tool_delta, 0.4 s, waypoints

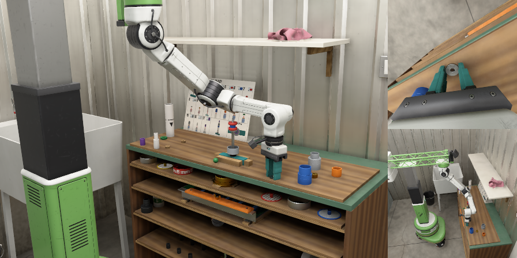R 281 583 1474, 0 100 0, -48 0 88, 31. Base. Camera 607, -1 26 97, 100 3 0

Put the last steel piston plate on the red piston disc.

R500505462500500495469 B500500500
